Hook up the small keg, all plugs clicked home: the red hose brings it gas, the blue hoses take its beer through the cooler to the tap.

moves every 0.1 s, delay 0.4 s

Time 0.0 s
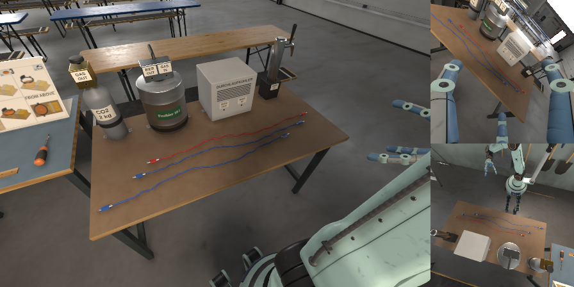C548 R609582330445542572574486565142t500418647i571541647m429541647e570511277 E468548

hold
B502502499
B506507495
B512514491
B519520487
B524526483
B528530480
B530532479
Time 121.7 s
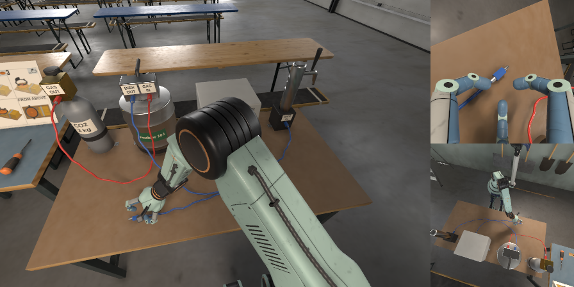C548 R428673321438578490445467577042t500471633i525514632m475515633e501550300 E490548

R491506496
R485511495500500501500
R482515494
R487517495
R493516498
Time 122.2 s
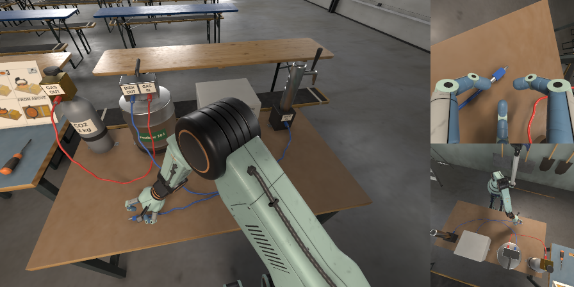C548 R427674321438578490446467577042t500471633i525514632m475515633e501551300 E490548

R498512499
R499508500
R500503500
hold
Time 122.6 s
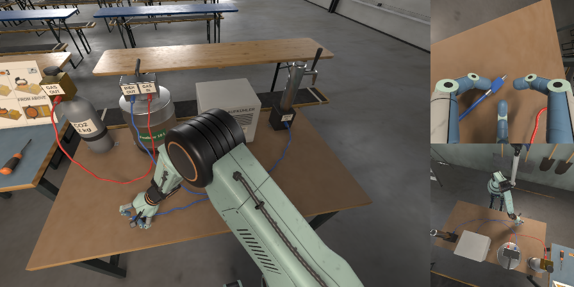C548 R421680319438578490446466577042t500471633i525514632m475515633e496556300 E490548

hold
hold
R500501500t500506500i496498500m504497500
hold
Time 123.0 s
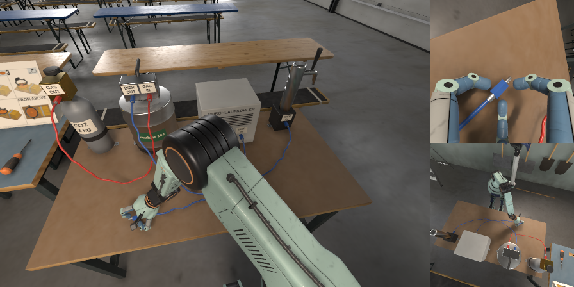C548 R420683318438578490446466577042t500471633i525514632m475515633e494559301 E490548

R500502500t500505500i496498500m504497500
R500502500t500503500i496498500m504497500
R500502500t500502500i496497500m504498500
R500503500t500503500i496497500m504498500
Rt500503500i496497500m504498500
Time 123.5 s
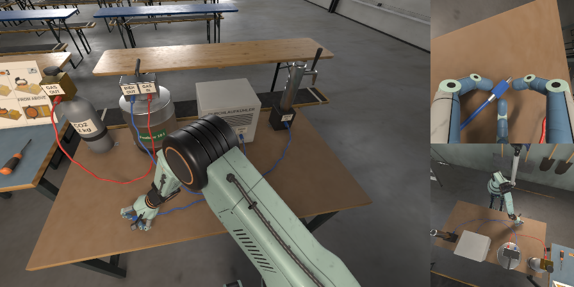C548 R421684318438578490446466577035t500475633i522513633m477513633e494560301 E490548

R499503500t500504500i496498500m504498500
Rt500504500i495498500m504497500
Rt500499500i495498500m500499500
R499502501i496498500m499500500
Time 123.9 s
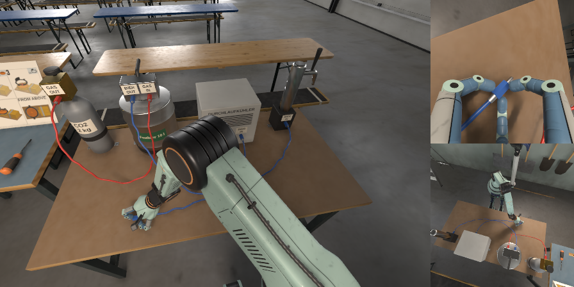C548 R421684318438578490446466577026t500479633i518510633m482510633e494560301 E490548

Rt500501499i498499499m502498498
Rt500505498i496498497m506496497
hold
Rm504497498
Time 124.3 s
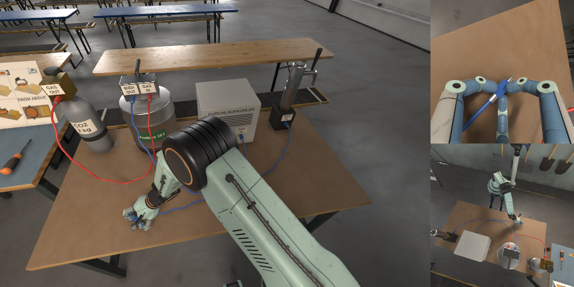C548 R420685318438578490446466577018t500482633i513508633m485509633e494560301 E490548

Rt500503499
Ri498499500
Rm504496497
hold
R500501500
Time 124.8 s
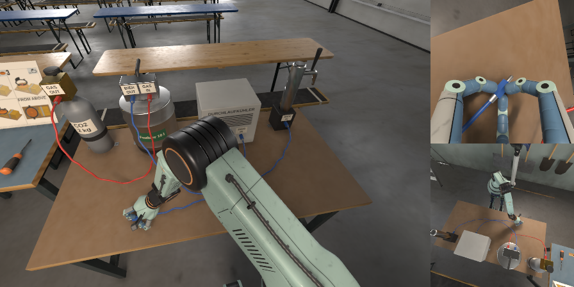C548 R420685318438578490446466577015t500482632i511506631m486509633e494560301 E490548

R500499500
R499494500
R499487500t500504498m504494497
R501478500500501500500t500504497i498500499m505494496
R503471501499502500500t500505497i498499499m506494495
R506470503498505501500i497499499m507493495
R511472506497508502500t500506496m507493494
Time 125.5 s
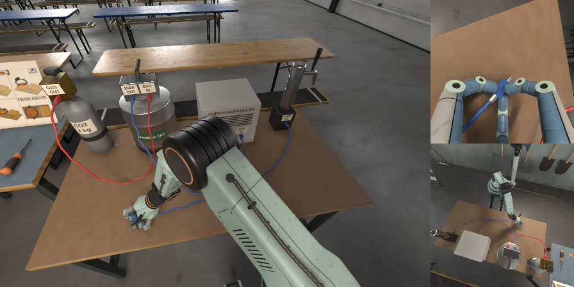C548 R420684318438578490446466577015t500482632i510506631m486509633e494560301 E490548

R517478508497512503500
R521483511496515503500
R524487514496517502500
R526489516497517502500
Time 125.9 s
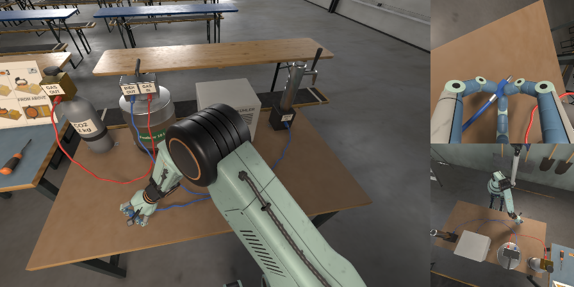C548 R422673319437577492449467580014t500482632i510506631m486509633e498551298 E490548

R527491519498517502500i499499500m507492494
R528492521498518502500m507491493
R530494523499519501500
R530495524500518500500t500507496
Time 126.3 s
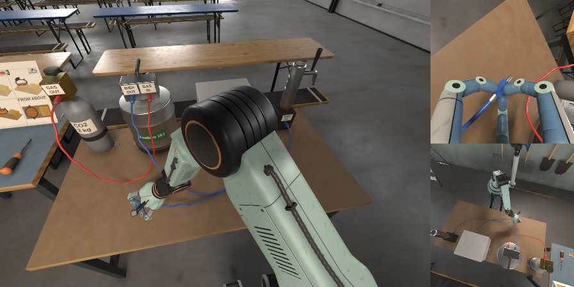C548 R430664324433574502469470590014t500482632i509505631m486509633e506543297 E490548

R532496526500518500500i500500501
R533498527500518500500t500507495i499499500m508491492
R535499528500518500500i501500501m507491493
R536500529501518500500i500499500m508490492
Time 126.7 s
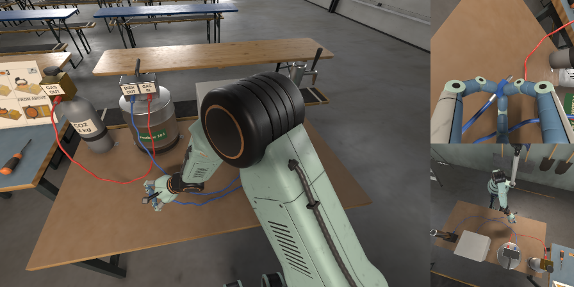C548 R441661332433572515491472596014t500482632i509505630m486509633e512538297 E490548

R536501529501518499500t500508494i498499499m509490491
R538502529501519498500t500509494i497498499m510489491
R539502529501519498500m510489490
R541503528501519498500
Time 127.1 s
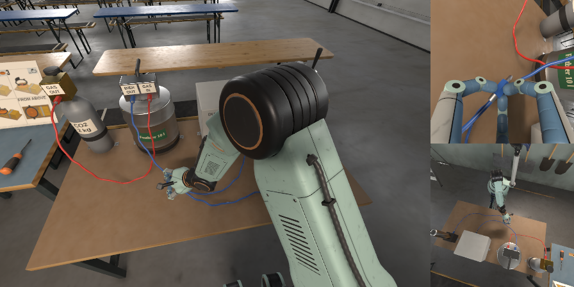C548 R458660345440572534521472594014t500482632i509505631m486509633e518535298 E490548

R542504527501518498500
R542504526501518498500
R543504526501518498500
R543505525501518497500i498499499m509489490
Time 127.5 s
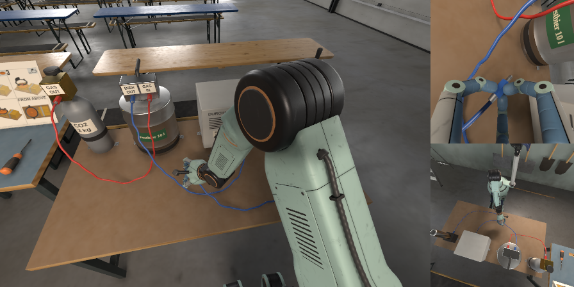C548 R472660357451572548542471586014t500482632i509505631m486509633e523535300 E490548

R540506523501517497500
R534506523500515498500
R524507526500511498500i499499500
R513507529500507498500
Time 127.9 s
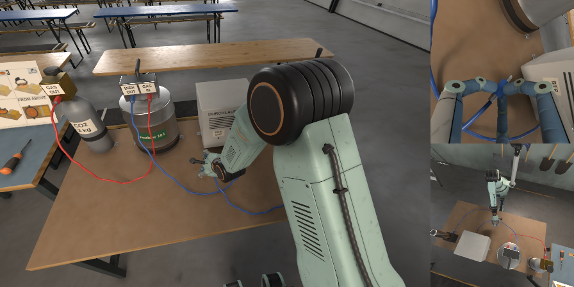C548 R493662370469573561565469569014t500482632i509505631m486509633e528536303 E490548

R502508532
R496508534501501500500
R495507531
R496506526i499500501
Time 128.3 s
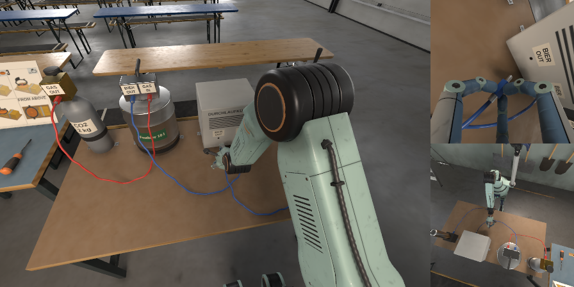C548 R509665381485573566577467554014t500482632i509505631m486509633e531540308 E490548

R497504519
R497502512t500508494i500500501m508490492
R498501505t500507495i501501501m507491493
hold
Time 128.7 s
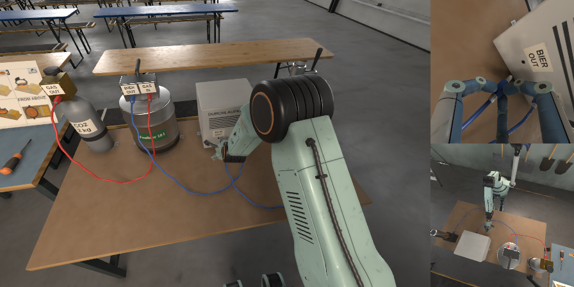C548 R508668395487573567579466551014t500482632i509505631m486509633e530547313 E490548

hold
hold
hold
hold
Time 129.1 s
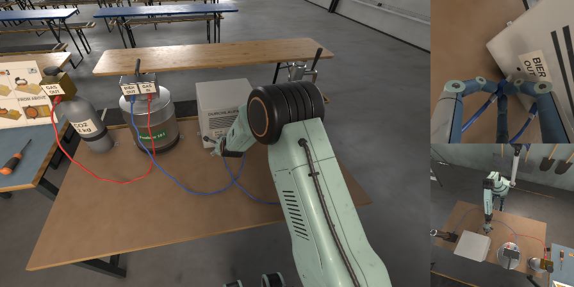C548 R507670401487573567579466551014t500482632i509505631m486509633e530551315 E490548

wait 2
R500500504500501500500
R499499508500502499500
R498499510499502499500
R498499511499502499500
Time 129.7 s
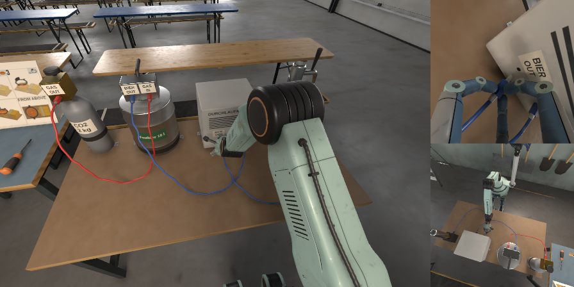C548 R507670401487573567579466551015t500482632i510506632m486509633e530551315 E490548

R498499511
R498499509
R499500506
R500500504
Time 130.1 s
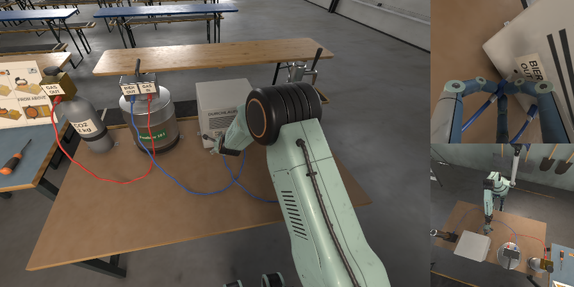C548 R507669404489573567580466550015t500482632i510506632m486509633e529552316 E490548

hold
hold
hold
R500500502502500501500
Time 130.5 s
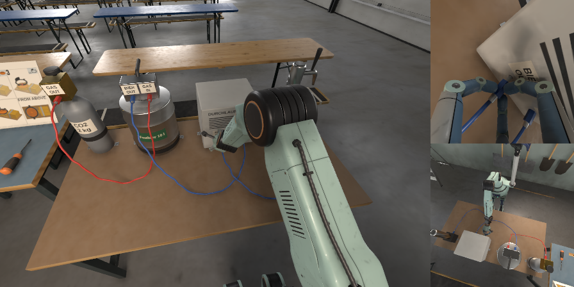C548 R506669407490574567580466549015t500482632i510506632m486509633e529553317 E490548

R500500503504500501500
R500499505505500501500
R499499506505500501500t500508495i499499500m508491492
R498499506504500501500t500508496i493496494m510491493
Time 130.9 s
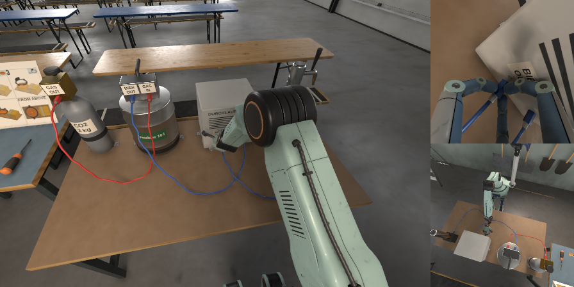C548 R506669408490574567580466549015t500482632i510506632m486509633e529554317 E490548

R498498506503500501500t500509495i492495493m510492492
R499499505502500500500i496497496m510491492
Ri500500501
R499499502501500500500
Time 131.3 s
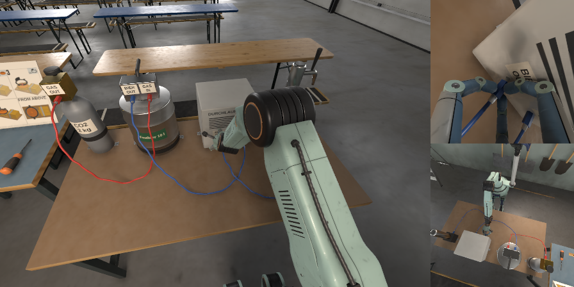C548 R506669409489569571581464547015t500482632i510506632m485508632e529555318 E490548

hold
Rt500507496m508493494
R500500500t500502498i500500501m503497498
R500500498t500499500i501500500m499501500
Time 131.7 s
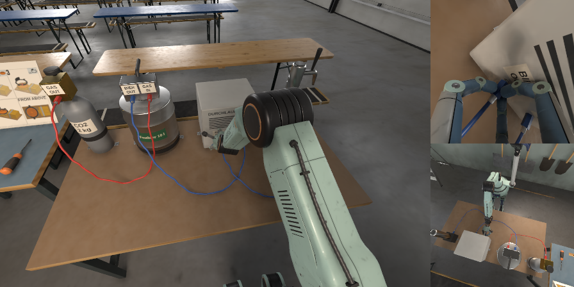C548 R506669410489568573581463546012t500482632i506503627m485508632e528556318 E490548

R501501494t500497500i502501500m498501500
R501502491
R501503491
R501503492t500501500i505503501
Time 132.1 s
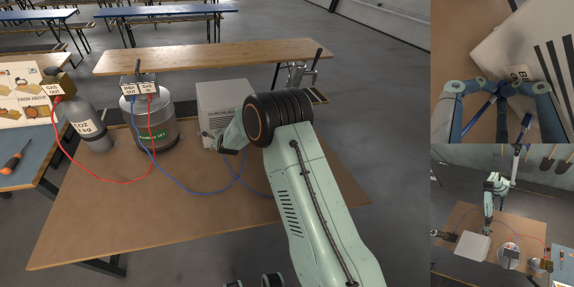C548 R506669410489567573581463546012t500482633i506503628m485508633e528555318 E490548

Ri506504501
Ri506504501
Ri504502502
Ri502502502m501500500
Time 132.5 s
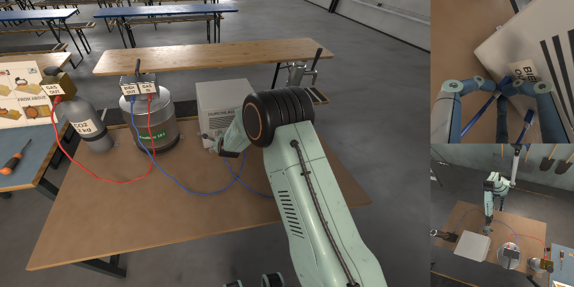C548 R506669407489567573581463546016t500479633i508504628m483509633e528555318 E490548

Ri502501502
Rt500506500i498499502m505498500
hold
R500500501t500505500i497498501m505498500
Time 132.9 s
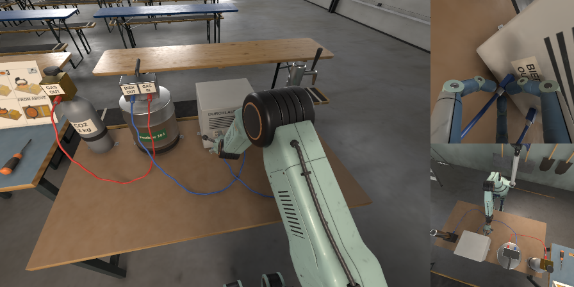C548 R506670406489567573581463546020t500480633i514508629m483509633e528554317 E490548

R500500502t500504500i496498500m505497500
Rt500502500i500500501m500499500
R499500503t500503498i496497497m504497496
R499500505t500503497
R499499507m505497496
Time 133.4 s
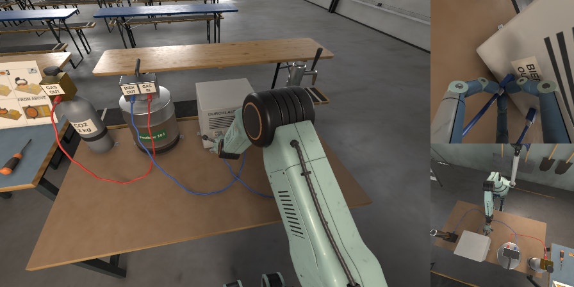C548 R506670406489567573581463546013t500486633i513507632m487507633e528554317 E490548

R499498508i498499499
R499498510
R499499511
R498499512
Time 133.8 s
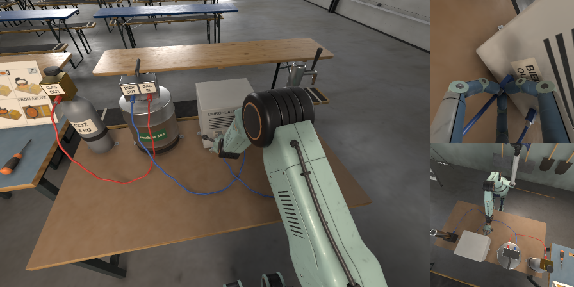C548 R506670407489567573581463546011t500486632i511506631m488507632e528555318 E490548

R498499513
hold
hold
R500500504
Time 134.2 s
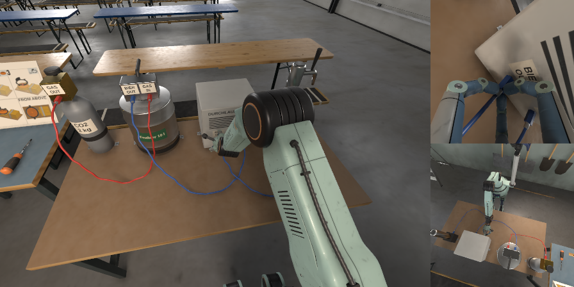C548 R506669408489568573581463546011t500486631i510505630m487506632e528555318 E490548

R501501500
R501502497
R501502494
Ri497498498
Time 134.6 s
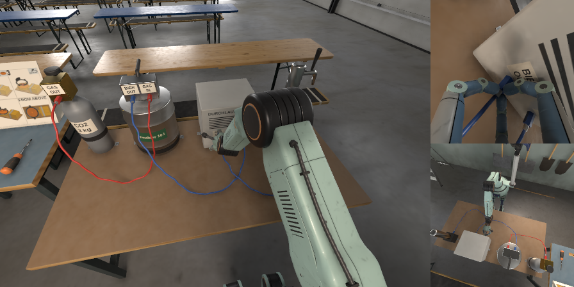C548 R505669409489568573581463546011t500486631i509505630m487506631e528555319 E490548

Rt500503498i495497497m504496497
Rt500504497i494497496m505495496
Ri494497496m505494495
R501501498i495498497m504496496
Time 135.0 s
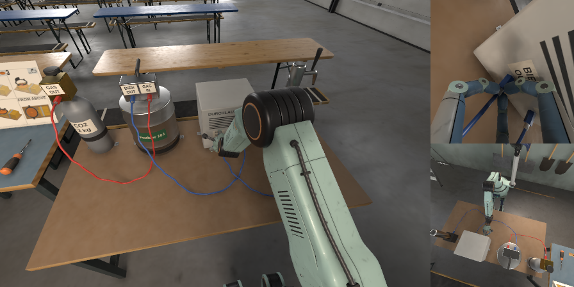C548 R506669407489567574581463546010t500487632i511506631m489507632e528555317 E490548

R501500496t500501499i499500500m501499499
R502498493t500498500i505502502m498501500
R502496488t500496501i507503503m496502501
R503495483t500491501i510506502m491505501
R504490476t500486501i514508502m487507501
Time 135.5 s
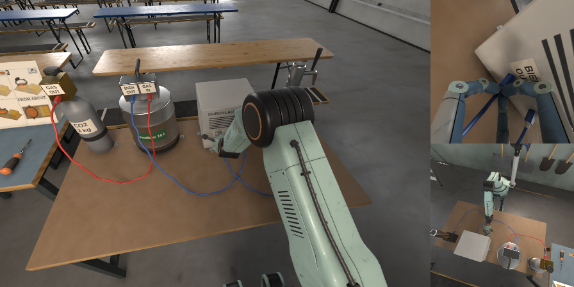C548 R506670407489567573581463546006t500487632i507504628m490507632e528555317 E490548

R505485468
R506477462i508505501m493503500
R506471458
R507470457
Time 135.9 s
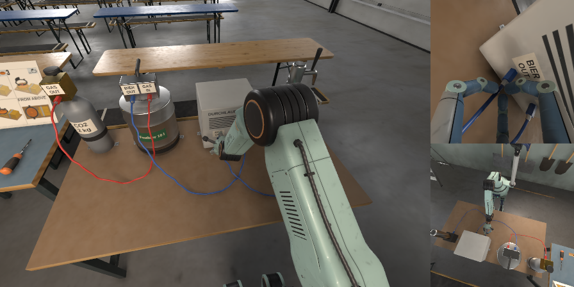C548 R507668402489567573581463546017t500483632i513507631m486509632e529551316 E490548

R508472457
R507479466
R505486477
R503494489
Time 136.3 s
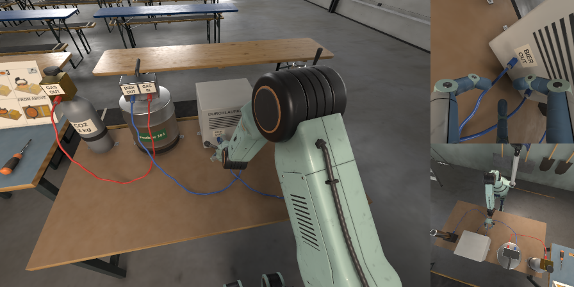C548 R509659386489567574581463546041t500471633i525514632m475514633e530539307 E490548

hold
R500500500
hold
hold
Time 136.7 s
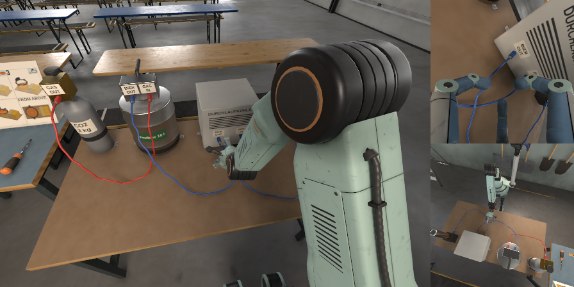C548 R512650371489567574581463546042t500471633i525515632m475515633e533528296 E490548

hold
hold
hold
hold
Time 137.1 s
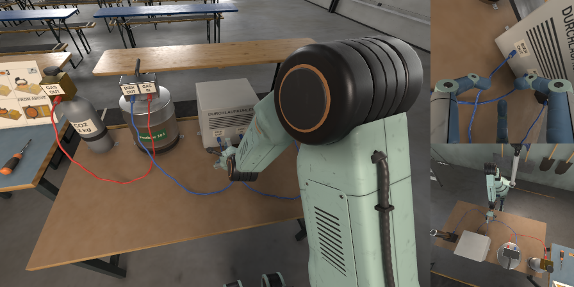C548 R513649370489567573581463546042t500471633i525515632m475515633e533527295 E490548

hold
hold
hold
hold
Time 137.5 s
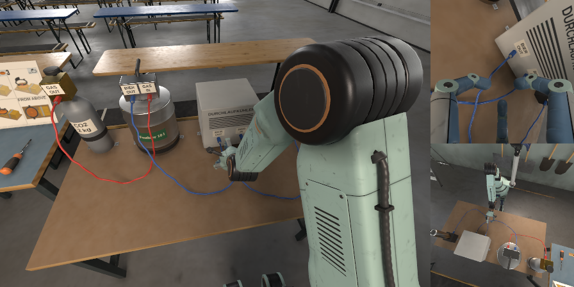C548 R513649370489567573581463546042t500471633i525515632m475515633e533527295 E490548

done
